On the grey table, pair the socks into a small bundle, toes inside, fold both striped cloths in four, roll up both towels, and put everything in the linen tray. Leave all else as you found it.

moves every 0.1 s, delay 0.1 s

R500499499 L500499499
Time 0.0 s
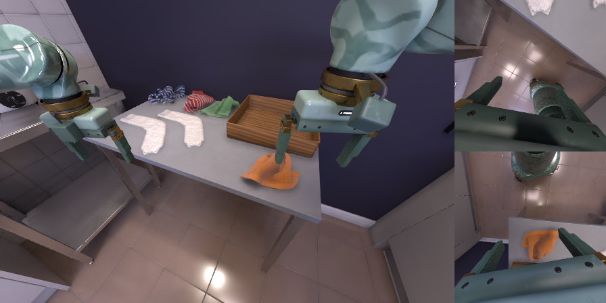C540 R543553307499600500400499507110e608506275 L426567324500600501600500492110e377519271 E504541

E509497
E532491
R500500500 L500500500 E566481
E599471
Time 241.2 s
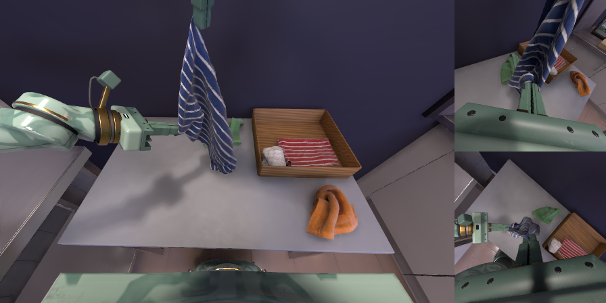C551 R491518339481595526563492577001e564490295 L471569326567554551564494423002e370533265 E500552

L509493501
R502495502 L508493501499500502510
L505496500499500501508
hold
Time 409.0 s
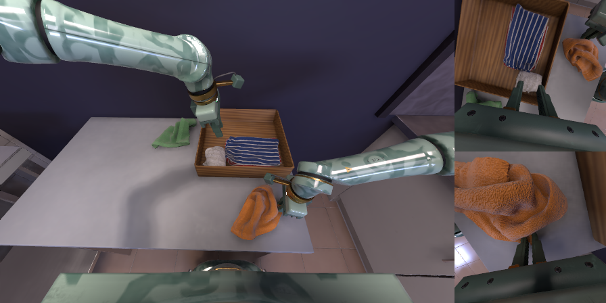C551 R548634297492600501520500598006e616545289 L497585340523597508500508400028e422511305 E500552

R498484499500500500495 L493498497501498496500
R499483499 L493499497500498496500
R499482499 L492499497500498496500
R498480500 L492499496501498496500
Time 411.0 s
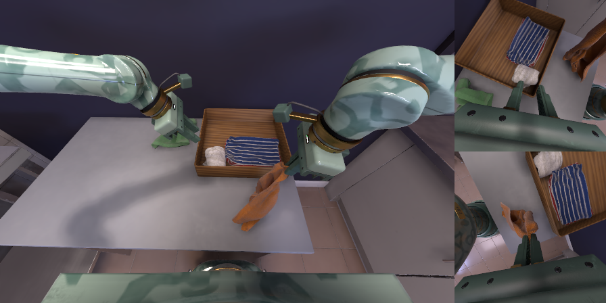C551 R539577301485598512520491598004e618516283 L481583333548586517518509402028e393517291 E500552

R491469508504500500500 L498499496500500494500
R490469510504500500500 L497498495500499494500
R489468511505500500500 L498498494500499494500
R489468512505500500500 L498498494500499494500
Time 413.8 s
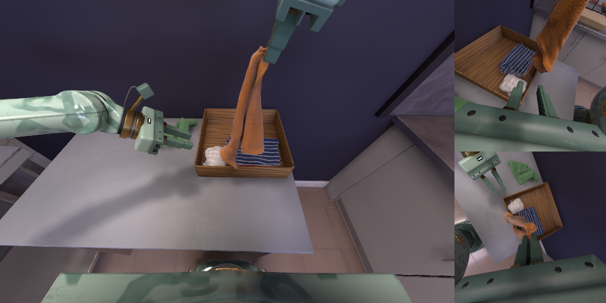C551 R520525322487591538521465591004e596488283 L478580326576562520525500403028e376532276 E500552

hold
hold
hold
hold
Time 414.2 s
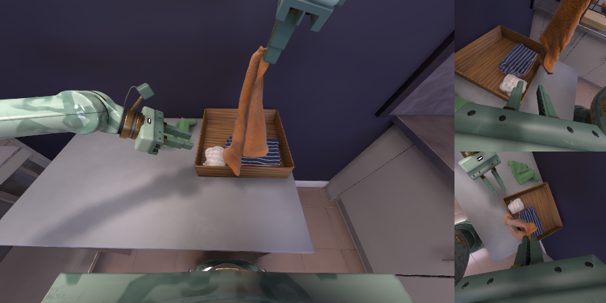C551 R520525322487591538521465591004e596488283 L478580326576562520525500403028e376532276 E500552

hold
hold
hold
hold
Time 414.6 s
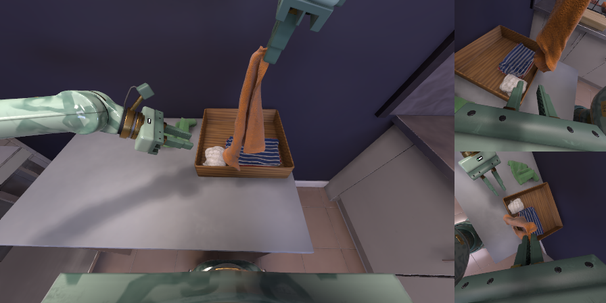C551 R520525322487591538521465591004e596488283 L478580326576562520525500403028e376532276 E500552

hold
hold
hold
hold
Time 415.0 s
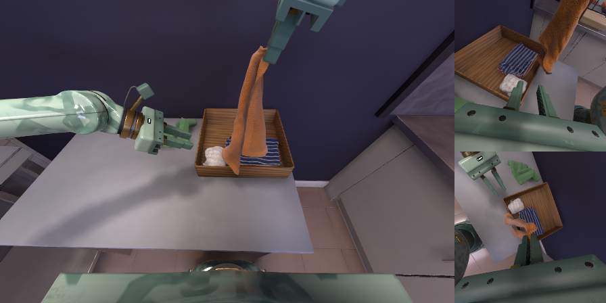C551 R520525322487591538521465591004e596488283 L478580326576562520525500403028e376532276 E500552

hold
B500503500
B500510500
B500520500
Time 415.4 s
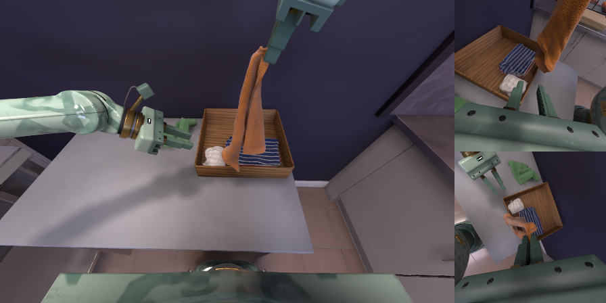C551 R520525322487591538521465591004e596488283 L477580326576562520525500403028e376532276 E500552

B500529500
B500538500
B500545500
B500550500
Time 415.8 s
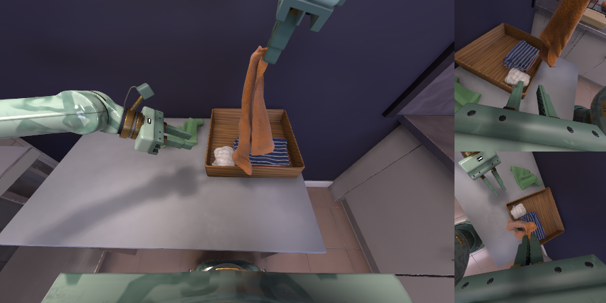C551 R520525322486591538521465591004e596488283 L477580326576562520525500403028e376532276 E500552

B500552500
B500554500
B500553500
B500551500
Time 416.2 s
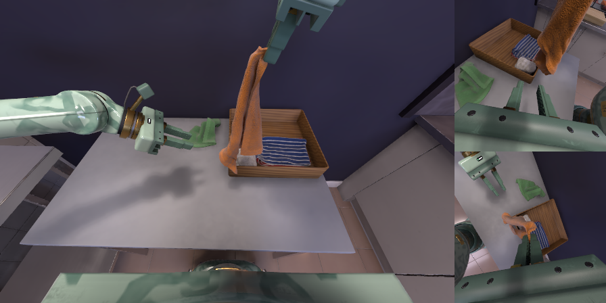C551 R520525322487591538521465591004e596488283 L478580326576562520525500403028e376532276 E500552

B500546500
B500540500
B500532500
B500523500
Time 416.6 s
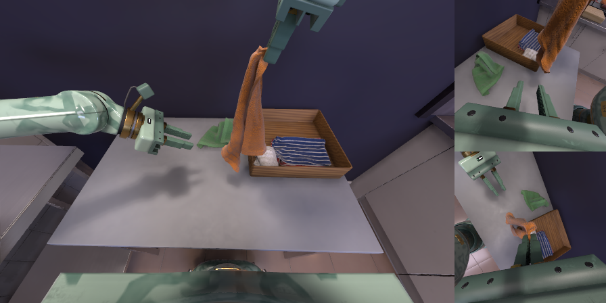C551 R520525322487591538521465591004e597488283 L478580326576562520525500403028e377532276 E500552

B500512500
hold
hold
hold
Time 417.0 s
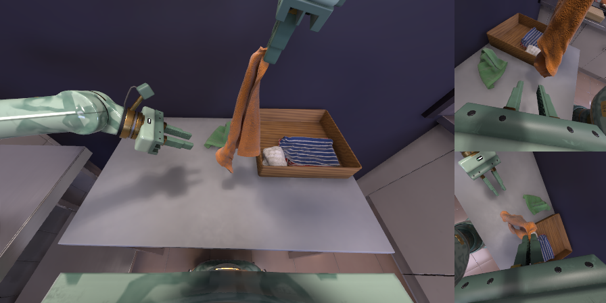C551 R520525322487591538521465591004e597488283 L478580326576562520525500403028e377532276 E500552

hold
hold
hold
hold
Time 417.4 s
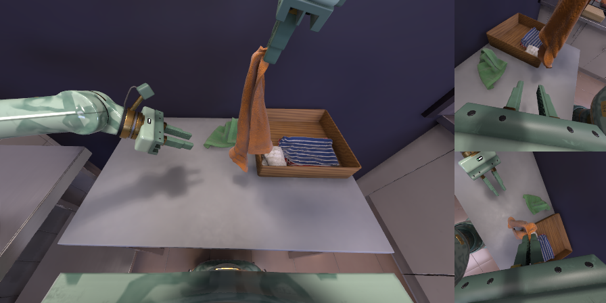C551 R520525322487591538521465591004e596488283 L478580326576562520525500403028e376532276 E500552

hold
hold
hold
hold
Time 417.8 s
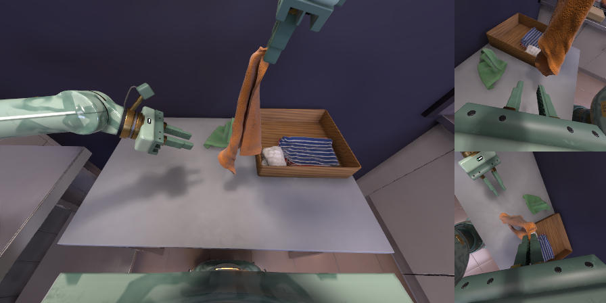C551 R520525322487591538521465591004e596488283 L478580326576562520525500403028e376532276 E500552

hold
hold
hold
hold
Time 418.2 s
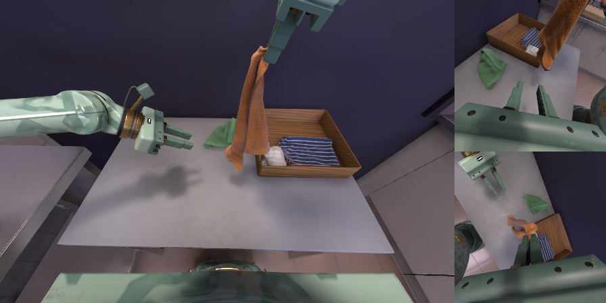C551 R520525322487591538521465591004e596488283 L478580326576562520525500403028e376532276 E500552

hold
hold
hold
hold
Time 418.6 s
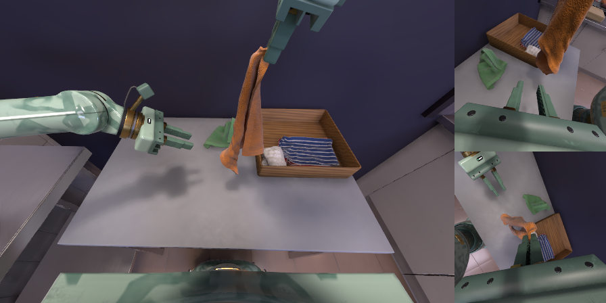C551 R520525322487591538521465591004e596488283 L478580326576562520525500403028e376532276 E500552

hold
hold
hold
hold
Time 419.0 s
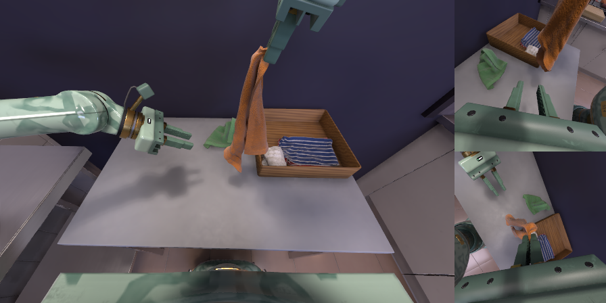C551 R520525322487591538521465591004e596488283 L478580326576562520525500403028e376532276 E500552

hold
hold
hold
hold
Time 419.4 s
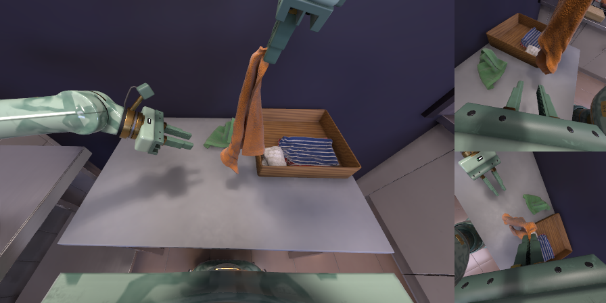C551 R520525322487591538521465591004e596488283 L478580326576562520525500403028e376532276 E500552

hold
hold
hold
hold
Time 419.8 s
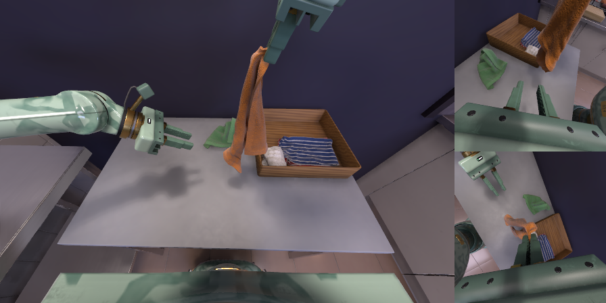C551 R520525322487591538521465591004e596488283 L478580326576562520525500403028e376532276 E500552

hold
hold
hold
hold
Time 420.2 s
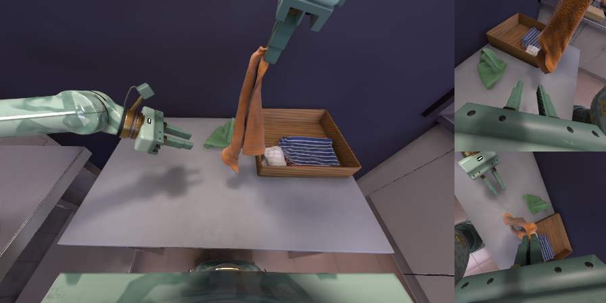C551 R520525322487591538521465591004e596488283 L478580326576562520525500403028e376532276 E500552

hold
hold
hold
hold
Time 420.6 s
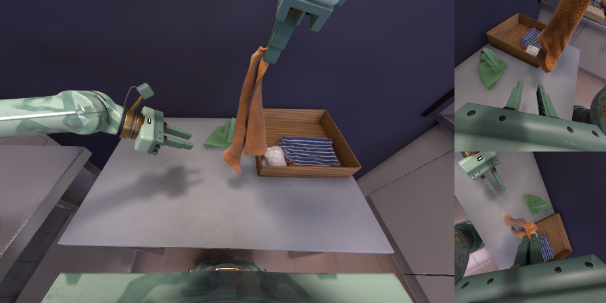C551 R520525322487591538521465591004e596488283 L478580326576562520525500403028e376532276 E500552

hold
hold
hold
hold
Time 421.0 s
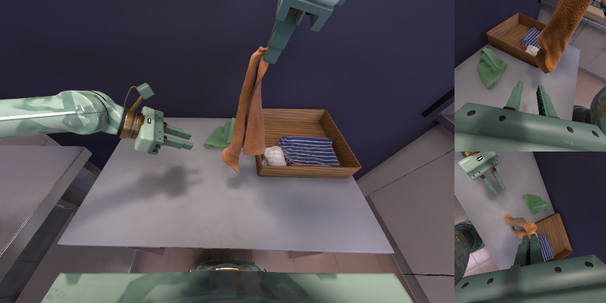C551 R520525322487591538521465591004e596488283 L478580326576562520525500403028e376532276 E500552

hold
hold
hold
hold
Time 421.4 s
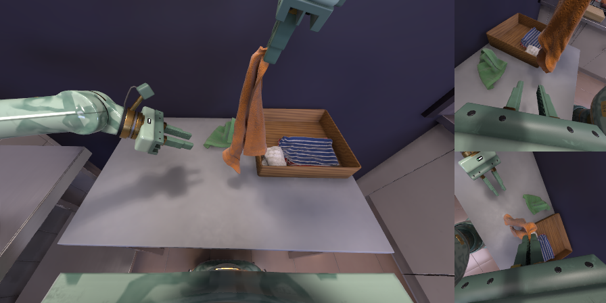C551 R520525322487591538521465591004e596488283 L478580326576562520525500403028e376532276 E500552

hold
hold
hold
hold
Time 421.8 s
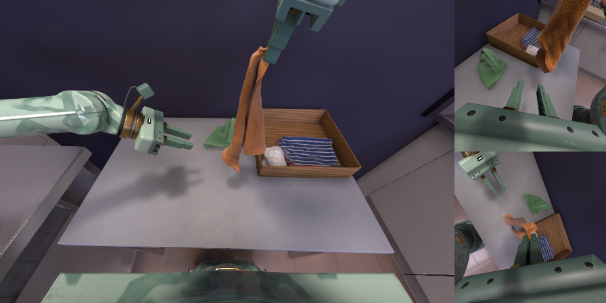C551 R520525322487591538521465591004e596488283 L478580326576562520525500403028e376532276 E500552

hold
hold
hold
hold
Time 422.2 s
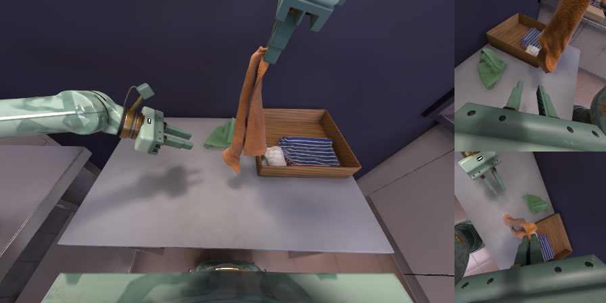C551 R520525322487591538521465591004e596488283 L478580326576562520525500403028e376532276 E500552

hold
hold
hold
hold
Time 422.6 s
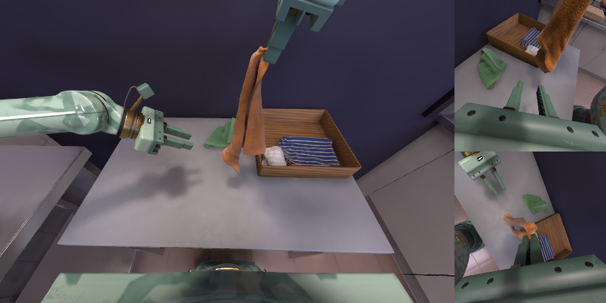C551 R520525322487591538521465591004e596488283 L478580326576562520525500403028e376532276 E500552

hold
hold
hold
hold
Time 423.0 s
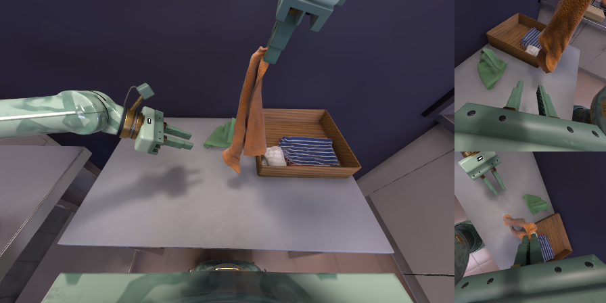C551 R520525322487591538521465591004e596488283 L478580326576562520525500403028e376532276 E500552

hold
hold
hold
hold
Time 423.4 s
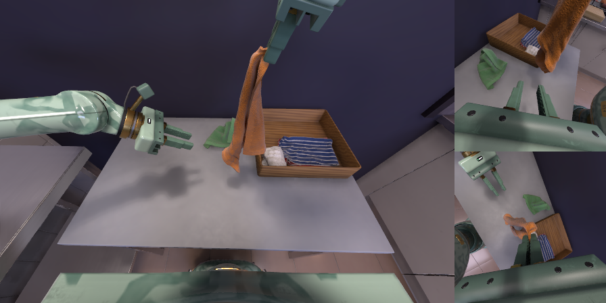C551 R520525322487591538521465591004e596488283 L478580326576562520525500403028e376532276 E500552

hold
hold
hold
hold
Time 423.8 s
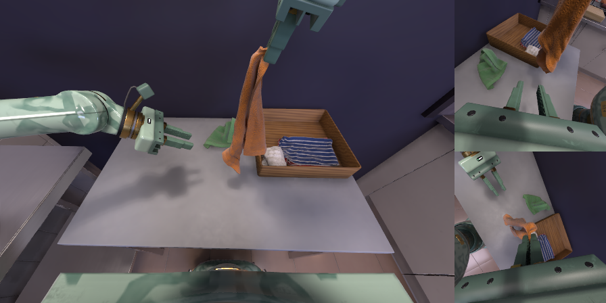C551 R520525322487591538521465591004e596488283 L478580326576562520525500403028e376532276 E500552

hold
hold
hold
hold
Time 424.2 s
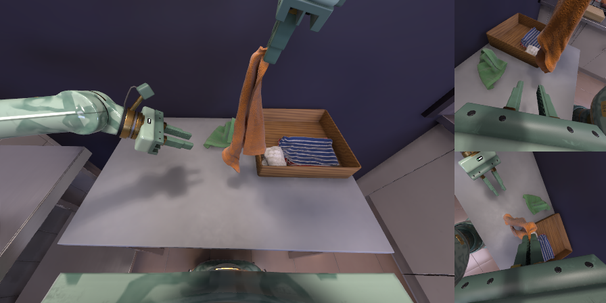C551 R520525322487591538521465591004e596488283 L478580326576562520525500403028e376532276 E500552

hold
hold
hold
hold
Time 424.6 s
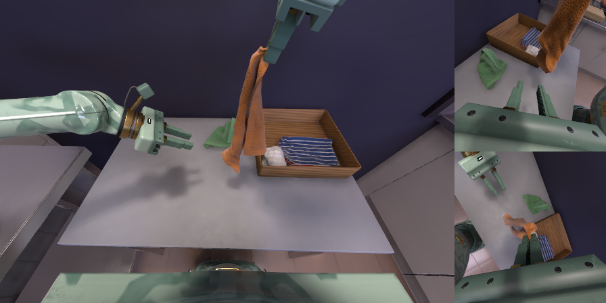C551 R520525322487591538521465591004e596488283 L478580326576562520525500403028e376532276 E500552

hold
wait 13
R499502500501494497500 L500500499500502500500
R499504500502487495500 L500501499500504499500
R498505501502484494500 L500503499500504499500
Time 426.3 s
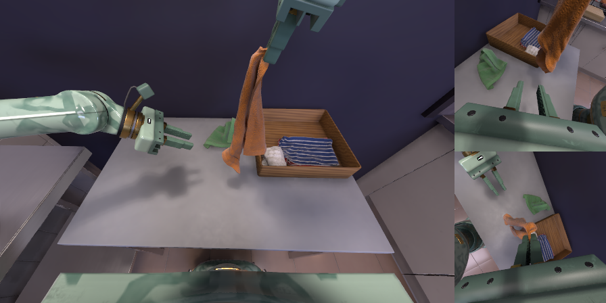C551 R520526322487592538518464592004e596488283 L478580326576562519524500403028e376532276 E500552

R498506501502484494500 L500502499500504499500
R498507501502484494500 L500503499500504499500
R498508501501484494500 L500503499500504499500
R498508501501484494500 L500503499500504500500
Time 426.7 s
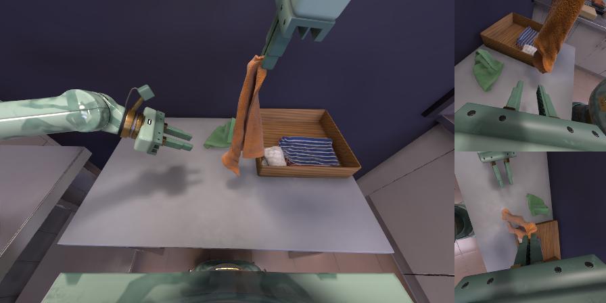C551 R519528323486592538493461592004e596489284 L477582325578561515518500402028e376534277 E500552

R498509501502484494500 L500503499500505500500
R497509501502484494500 L500504498500505499500
R497509501501484494500 L500504498500504499500
R497509501501484494500 L500504499500504499500
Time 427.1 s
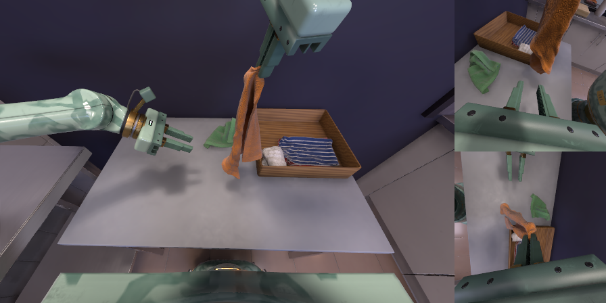C551 R518532324486592536468461586003e595490286 L477583325579560509512500401028e377537277 E500552

R497510501502484494500 L500504499500504499500
R497510502502484494500 L500505498500504499500
R497510502502485494500 L500504498500504500500
R497510502501485494500 L500504498500505500500
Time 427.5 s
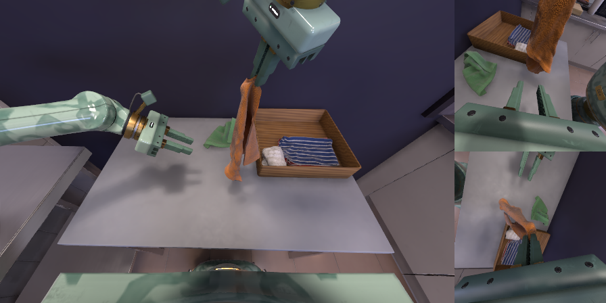C551 R517537325486593535446463576003e594492287 L477585325581559504506500400028e377539278 E500552

R497511501501484494500 L500504499500505499500
R497510501502484494500 L500504499500504499500
R497510502502484494500 L500504498500504499500
R497510501502484494500 L500504498500504499500
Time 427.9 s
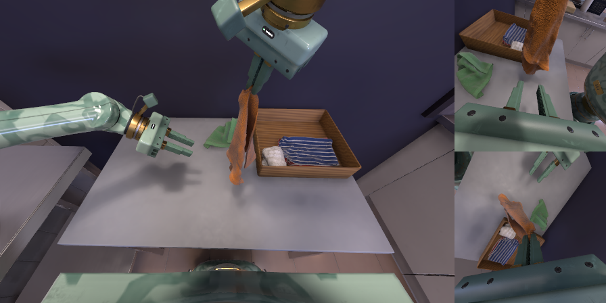C551 R515541326487593534427467560003e593493289 L477587324581558499499499400028e378541279 E500552

R497510501502484494500 L500504499500504499500
R497509501502484494500 L500504499500504500500
R497508501501484494500 L500504499500504500500
R497508501501485494500 L500503498500504499500
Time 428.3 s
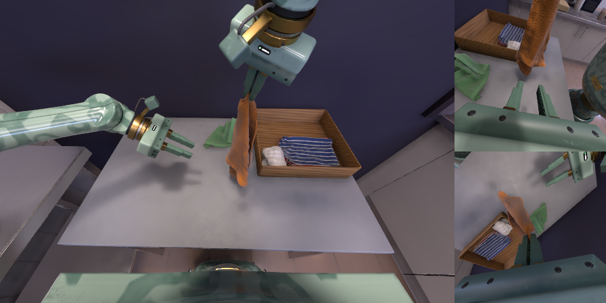C551 R514546327487593534413473541003e591494291 L477589324582557494493499400028e379543280 E500552

R498508501502485494500 L500503499500505499500
R498507501502484494500 L499503499500504499500
R498506501501484494500 L500503499501504499500
R498505501501484494500 L500502499500504500500
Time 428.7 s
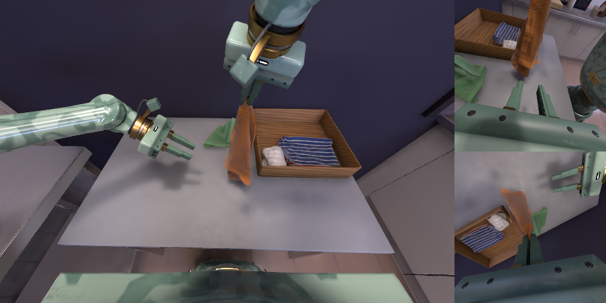C551 R513549327488594533404481519003e590495292 L477591323582556489487499401028e380545282 E500552

R499505500502485494500 L500501499500504500500
R500503500501491497500 L500501499
L500500499500501500500
R500499500500499500500
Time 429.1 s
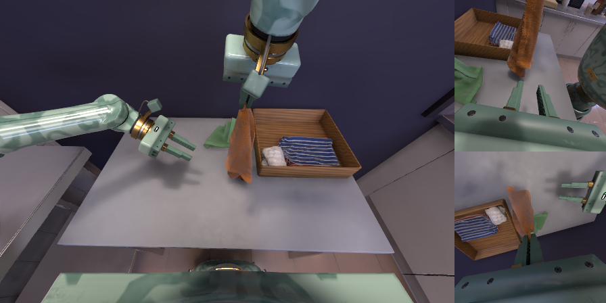C551 R512551328489594532401488500003e589495293 L477591323581556485482500402028e381546283 E500552

hold
R500499499
hold
hold
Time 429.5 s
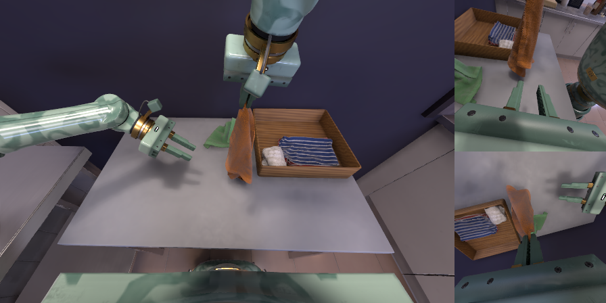C551 R512551328489594532401488499003e589495293 L477591323581556484481500402028e381546283 E500552

hold
R500499499
hold
hold
R500500499
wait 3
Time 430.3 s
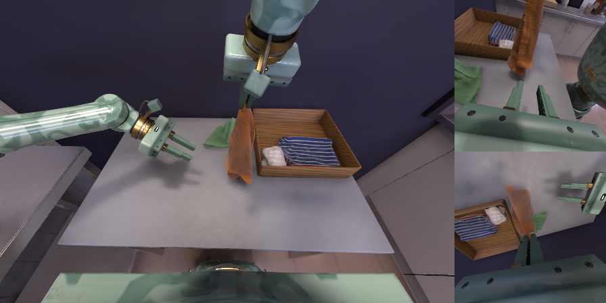C551 R512551328489594532401488499003e589495293 L477591323581556484481500402028e381546283 E500552

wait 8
R498498498501495498500 L499500500500503500500
R497496496501489497500 L498500501501505501500
R496495495501487497500 L498500501501506502500
R496495495501487497500 L498499501500505502500
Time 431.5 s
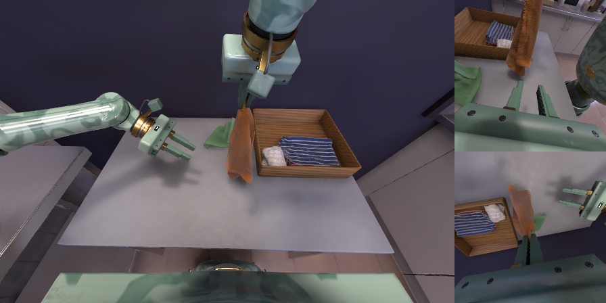C551 R511550327488594532401491489003e588495293 L477592324580557481477500403028e382546284 E500552

R496494495501487497500 L497499501500505502500
R495494495500487497500 L497499501501506502500
R494494494500487497500 L497499501501506502500
R494495494501487497500 L497500501501506502500
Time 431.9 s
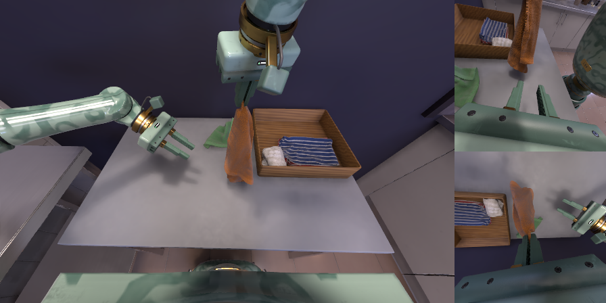C551 R509548325487594530404496471003e588494292 L475591324576559475469500405028e384545286 E500552

R495496495501487497500 L498500500501506502500
R495498495501487497500 L500500500500506502500
R495499494501488497500 L501499499500505502500
R495501494501488498500 L502499499501505502500
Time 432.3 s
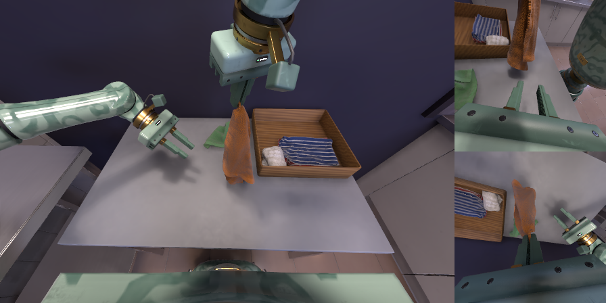C551 R507547323485595529411500454003e586493292 L475592325572562469461500408028e386545289 E500552

R495502494501487498500 L503499498501506501500e506504505
R495503494501487497500 L504499497501506501500
R495504494501488497500 L506498496501506502500e507504506
R495505494501488498500 L506497496501506502500e507503506
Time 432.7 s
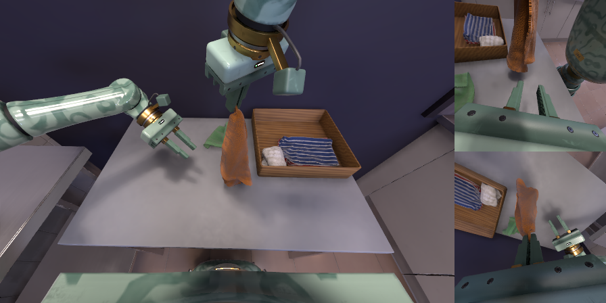C551 R505548320484595528421505438003e585493293 L476591324568564464453500412028e389546291 E500552

R495505494501487498500 L506498496501505502500
R496505495501487497500 L507498497501505502500
R496504495501487497500 L505498497501506502500
R497503496501489498500 L504498498501506501500
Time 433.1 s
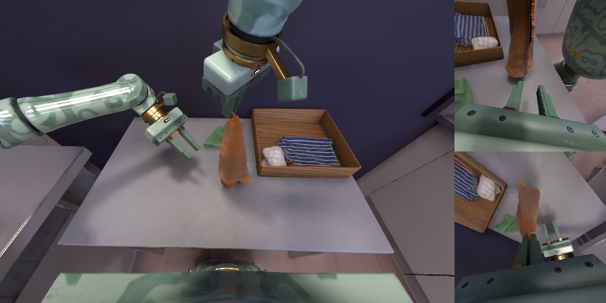C551 R503551318483595526434508425003e584494294 L479591322563566460446500416028e392546294 E500552

R498501498501493499500
hold
L500500499
hold
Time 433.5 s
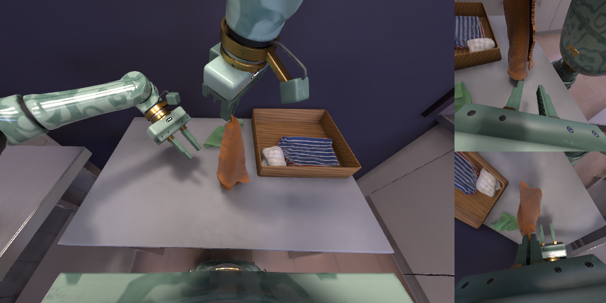C551 R502551318482595525441510420003e584494294 L479590322561567458443500418028e394545295 E500552

hold
hold
hold
hold
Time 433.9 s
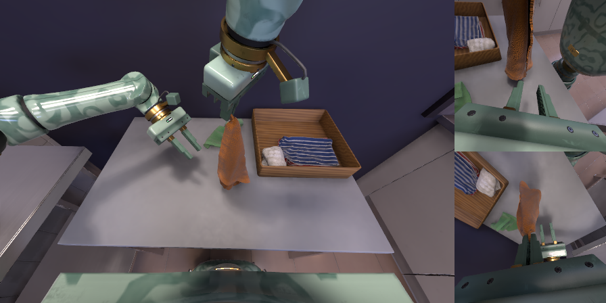C551 R502551318482595525441510420003e584494294 L479590322561567458443500418028e394545295 E500552

hold
hold
hold
hold
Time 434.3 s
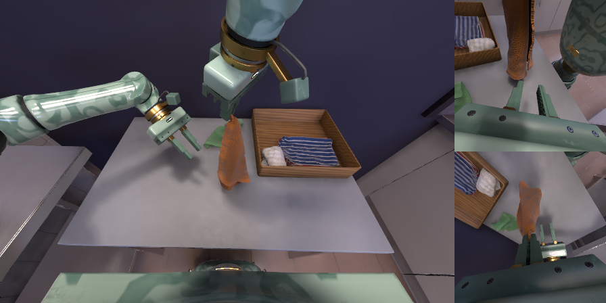C551 R502551318482595526440510420003e584494294 L479590322561567458443500418028e394545295 E500552

hold
hold
hold
hold
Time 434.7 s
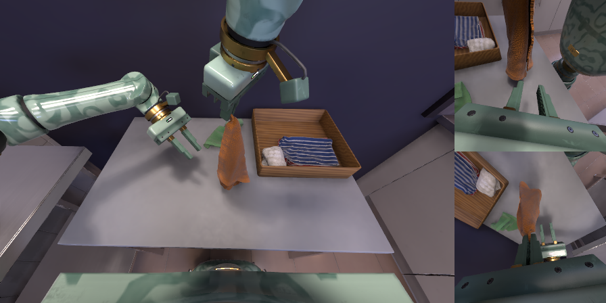C551 R502551318482595526440510420003e584494294 L479590322561567458443500418028e394545295 E500552

hold
hold
hold
hold
hold
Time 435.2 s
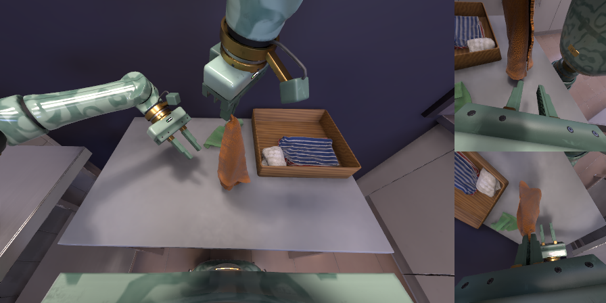C551 R502551318482595526440510420003e584494294 L479590322561567458443500418028e394545295 E500552

hold
L505502497
L511504494
L515506492
L515507492
